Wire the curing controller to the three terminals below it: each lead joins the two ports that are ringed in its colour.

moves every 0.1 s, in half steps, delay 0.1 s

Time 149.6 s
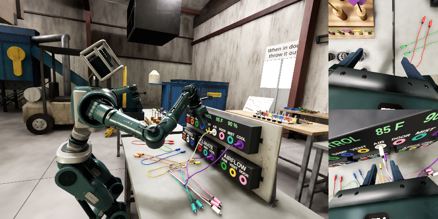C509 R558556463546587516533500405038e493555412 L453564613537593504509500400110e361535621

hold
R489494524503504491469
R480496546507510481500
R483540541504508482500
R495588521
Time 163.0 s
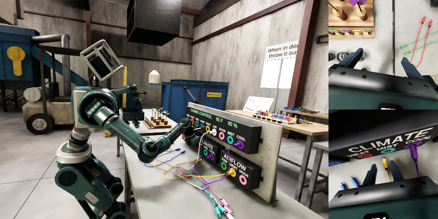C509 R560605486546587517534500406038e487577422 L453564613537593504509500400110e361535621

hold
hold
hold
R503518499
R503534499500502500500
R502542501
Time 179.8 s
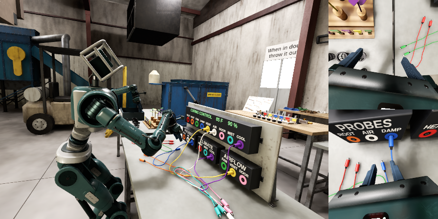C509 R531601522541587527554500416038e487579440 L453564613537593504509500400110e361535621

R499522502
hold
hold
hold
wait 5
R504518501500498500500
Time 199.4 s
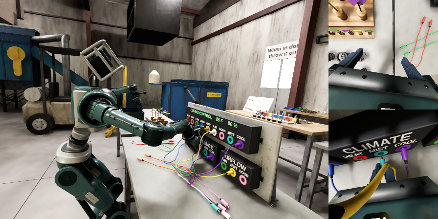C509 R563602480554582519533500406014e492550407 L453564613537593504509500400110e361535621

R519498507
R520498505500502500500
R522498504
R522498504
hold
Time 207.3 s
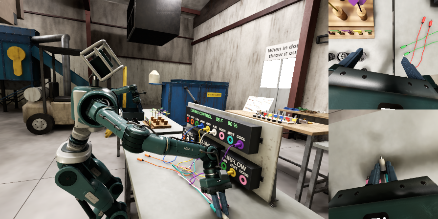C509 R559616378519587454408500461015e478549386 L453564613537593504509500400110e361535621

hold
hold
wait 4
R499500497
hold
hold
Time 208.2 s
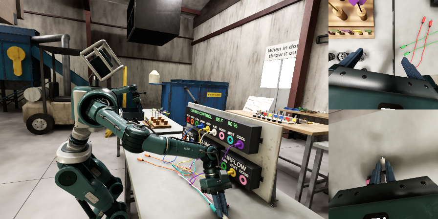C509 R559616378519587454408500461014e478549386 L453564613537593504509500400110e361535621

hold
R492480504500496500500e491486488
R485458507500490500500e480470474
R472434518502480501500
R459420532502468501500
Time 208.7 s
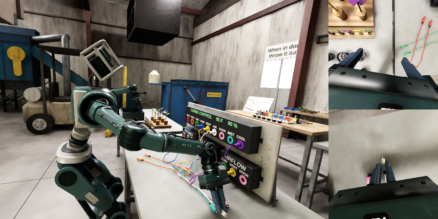C509 R556608380523587456411500454014e474544381 L453564613537593503509500400110e361535621

R443422552502456501500
R430436571502446501500
R426456589501438503500
R429468600501434504500
R435480611501434504500
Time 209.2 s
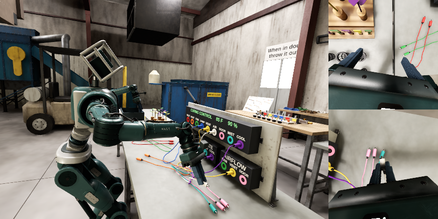C509 R539593399540588472443500418014e457536370 L453564613537593504509500400110e361535621

R445486619501434503500
R454492624503434503500
R457494627501434504500
R459494628501436504500
R459494628501442503500
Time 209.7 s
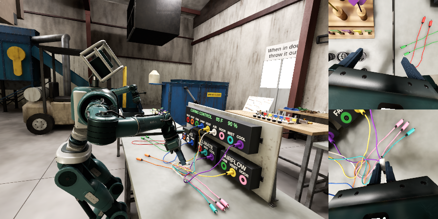C509 R526591430545589499498499400014e458536370 L453564613537593504509500400110e361535621

R462496626501450503500e555512530
R467498624499460502500
R471498625499474502500
R472500626502484501500
R476500623502492501500e589526584
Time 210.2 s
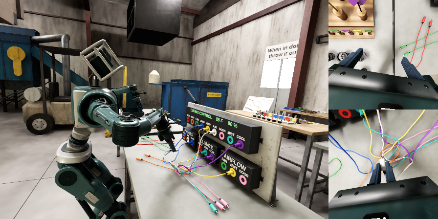C509 R517590463542590513530500405014e476542383 L453564613537593504509500400110e361535621

R480502622502496501500e586522598
R488504623500496500500e580522615
R497510624e569520622
R505516623
R514520622
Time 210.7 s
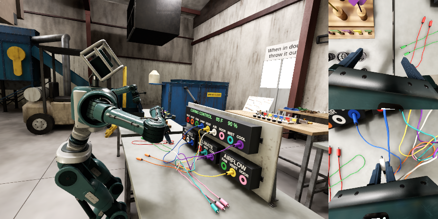C509 R514592495542590514533500405014e495548413 L453564613537593504509500400110e361535621

R523522621
R533524618
R551528609
R566528595
R580528575e499500576
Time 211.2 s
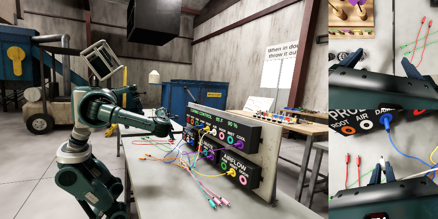C509 R525599524542590514532499405014e499552442 L453564613537593504509500400110e361535621

R586524556
R573516534
R550510522
R526506509
R509502503
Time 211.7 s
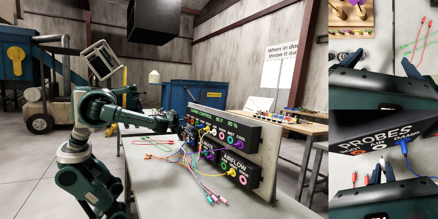C509 R540603534542590514533500405014e498552453 L453564613537593504509500400110e361535621

R503500499
hold
hold
hold
R508500501
R516500502501500498500
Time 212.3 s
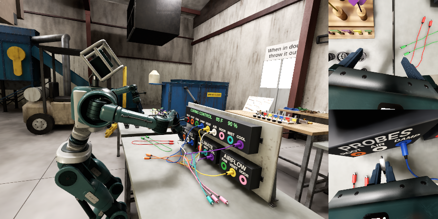C509 R540603534542590515533500406014e498552453 L453564613537593504509500400110e361535621

R520498505
R519498507
R519498507
R519500507
R519500507
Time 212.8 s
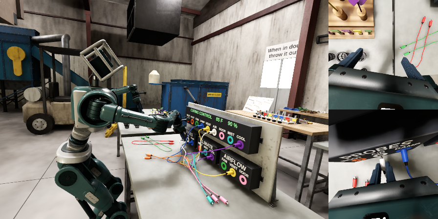C509 R544603535542590515533500406014e498552456 L453564613537593504509500400110e361535621

R525500507
R526502505501500498500
R524502504
R522502504
hold
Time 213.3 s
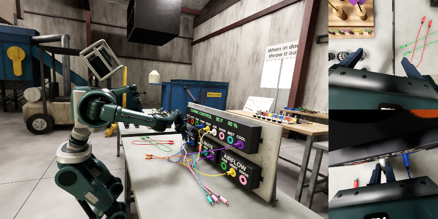C509 R547602536541590515534500406014e497551458 L453564613538593504509500400110e361535621

hold
R509502499
R501502496
R499502497
hold
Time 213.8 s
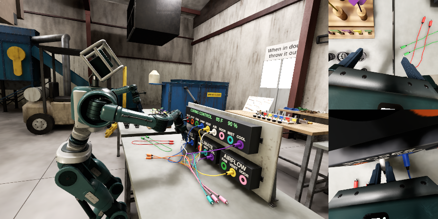C509 R547603536542589516534500406014e498552457 L453564614537593504509500400110e361535621

hold
hold
R501502498500502500524
hold
hold
hold
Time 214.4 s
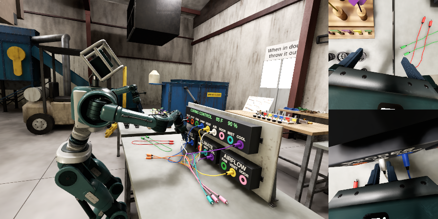C509 R547603535543589515533501406029e498552457 L453564613537593504509500400110e361535621

hold
hold
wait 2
R494490498
R483476494500502500500
R465460484500508500500e509480475
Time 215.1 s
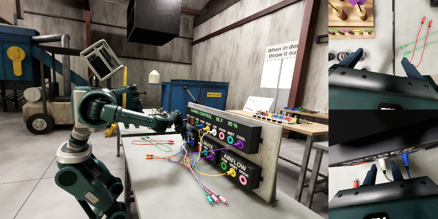C509 R546602535543589515533500406038e498551456 L453564613537593504509500400110e361535621

R444450472500516500500e510476465
R422448456500524500500e510480459
R411456441500532500500e507488456
R412466424498538499500
R424470408498542499500
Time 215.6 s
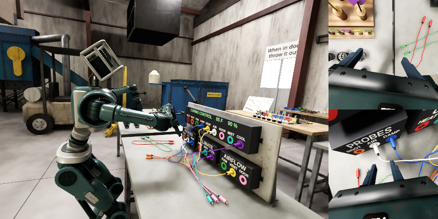C509 R528589524546589507514501401038e500547445 L453564613537593504509500400110e361534621

R442476393499544502500e501494437
R461478382499542502500e501464418
R474482376498540499500e498434410
R481484373498540499500e490426407
R490488371499540502500e480444406 Le500502500
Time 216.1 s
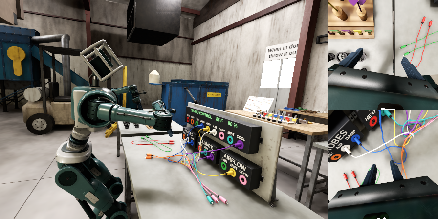C509 R517583495546588490478500403038e500536424 L453564613537593504509500400110e361534621

R501492371499542502500e471472407
R514496371499542502500e464490409
R524502373498540499500
R527504376498538499500
R528504378498538499500
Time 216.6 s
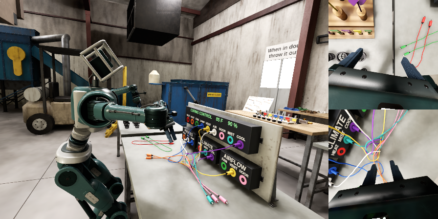C509 R520582462540588474445500417038e490533400 L453564613537593503509500400110e361535621

R532504380498540499500
R536506379498540499500e453502441
R541512383498538499500e457498453
R546518387498538499500
R552526393500540500500
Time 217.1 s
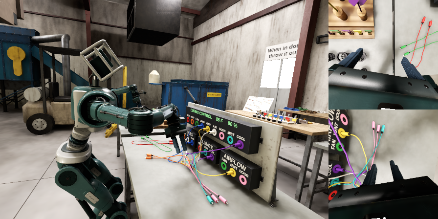C509 R529584431528587461419500441038e479534385 L453564613537593504509500400110e361535621

R557530397500538500500
R562538401498536499500
R562544407498534499500
R561554422498528499500
R558562438499520497500
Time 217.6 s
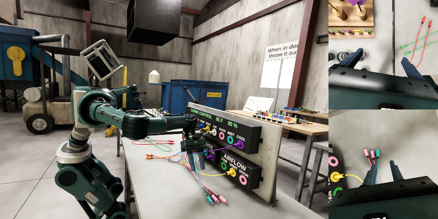C509 R545594405513587453404499471038e480538386 L453564613537593504509500400110e361535621

R546560459499510497500
R532548475
R520530492
R509514499
R502504501500500500500
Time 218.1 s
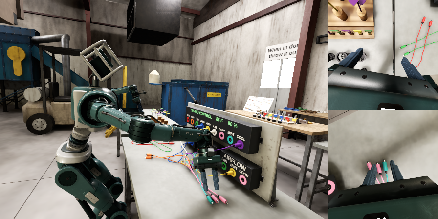C509 R554606397511587451402500478038e483542390 L453564613537593504509500400110e361535621

hold
hold
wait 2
R498514493501500498486
R495528483501502498500
R495536483
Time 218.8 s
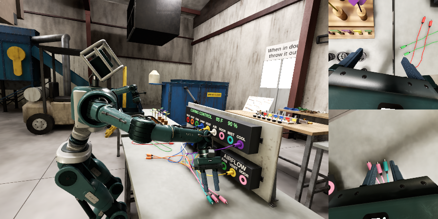C509 R554608396511587451402500478029e482543389 L453564613537593504509500400110e361535621

R498534489
R498532495
R496528499
R491518507500502500500
R487506512500504500500
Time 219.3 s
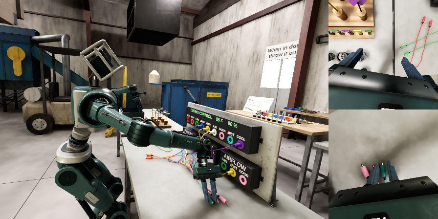C509 R552616394511587451402500479024e482545390 L453564613537593504509500400110e361535621

R489500519500508500500
R495500521500508500500
R500500517500506500500
Re508492507
hold
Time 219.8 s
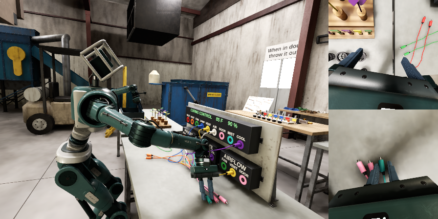C509 R551616398508587451401500485024e484545392 L453564613537593504509500400110e361535621

R500500500
hold
hold
hold
R500500500500500500476
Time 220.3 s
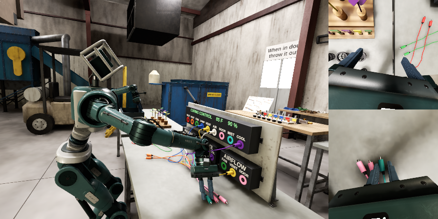C509 R551616398508587451401500485024e484544392 L453564613537593504509500400110e361535621

R500502500
hold
hold
hold
R502480501500490500500
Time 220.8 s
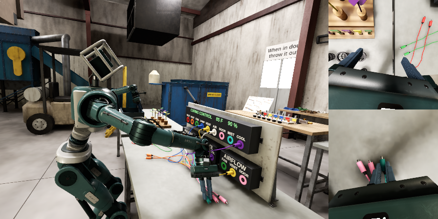C509 R551616398508587451401500485013e484544392 L453564613537593504509500400110e361535621

R504454501500480500500
R506422506500462500500
R507402515500448500500
R507398524500436500500
R508408532498430499500
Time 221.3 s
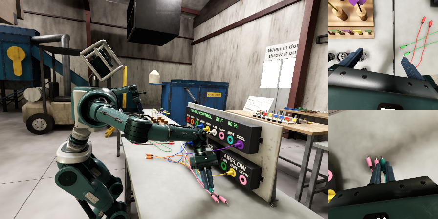C509 R552599401523587456411501455013e477538383 L453564613537593504509500400110e361535621

R508424539498428499500
R506434544497428501500
R504438548499428502500
R506440549500426500500
R510440550500428500500
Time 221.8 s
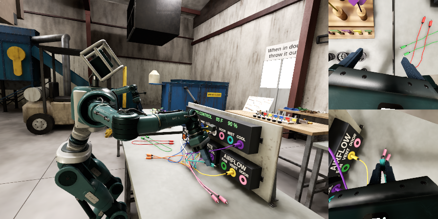C509 R554580412545587478457500410013e469535377 L453564613537593504509500400110e361535621

R515440554500426500500
R526442558498428499500e511486510
R542448561498430499500e528482523
R565464561498442499500
R582482556500458500500
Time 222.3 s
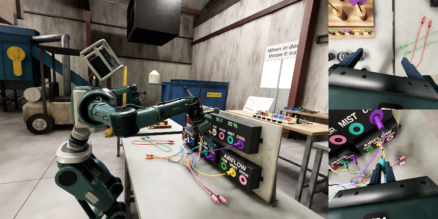C509 R561565427549587510519500402013e475531381 L453564613537593504509500400110e361535621

R574498543500478500500
R553506525
R526506509
hold
hold
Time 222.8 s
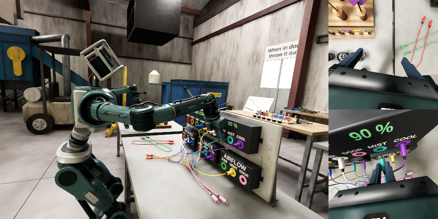C509 R575565435547587516533500406013e484531391 L453564613537593504509500400110e361535621

hold
hold
R513502505
R525502509
R528502510
